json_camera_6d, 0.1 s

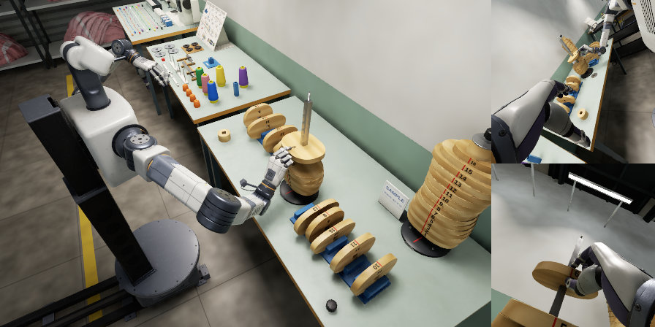R 162 -41 1111, 70 -55 47, -9 -71 -70, 7, tips 14 31 124, 16 62 126, 7 45 63, -10 43 56, -22 42 51. L -420 -365 1382, 35 78 51, -80 -4 60, 96, tips 15 12 123, 21 -106 124, 4 -106 125, -13 -107 122, -28 -104 102. Base. Camera 998, -6 -72 -69
{"right": {"position": [0.162, -0.041, 1.111], "rotation": [-0.713, -0.440, 0.546, -0.094, -0.711, -0.696], "gripper": 0.007, "thumb": [0.014, 0.031, 0.124], "index": [0.016, 0.062, 0.126], "middle": [0.007, 0.045, 0.063], "ring": [-0.010, 0.043, 0.056], "little": [-0.022, 0.042, 0.051]}, "left": {"position": [-0.420, -0.365, 1.382], "rotation": [-0.489, 0.621, -0.612, -0.799, -0.037, 0.601], "gripper": 0.096, "thumb": [0.015, 0.012, 0.123], "index": [0.021, -0.106, 0.124], "middle": [0.004, -0.106, 0.125], "ring": [-0.013, -0.107, 0.122], "little": [-0.028, -0.104, 0.102]}, "base": [0.000, 0.000, 0.000]}

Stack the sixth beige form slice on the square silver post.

{"right": {"position": [0.163, -0.019, 1.132], "rotation": [-0.711, -0.441, 0.547, -0.093, -0.713, -0.695], "gripper": 0.000, "thumb": [0.016, 0.052, 0.117], "index": [0.019, 0.041, 0.117], "middle": [0.006, 0.045, 0.063], "ring": [-0.011, 0.042, 0.056], "little": [-0.021, 0.041, 0.051]}, "left": {"position": [-0.420, -0.365, 1.382], "rotation": [-0.489, 0.621, -0.612, -0.799, -0.037, 0.601], "gripper": 0.096, "thumb": [0.015, 0.012, 0.123], "index": [0.021, -0.106, 0.124], "middle": [0.004, -0.106, 0.125], "ring": [-0.013, -0.107, 0.122], "little": [-0.028, -0.104, 0.102]}, "base": [0.000, 0.000, 0.000]}
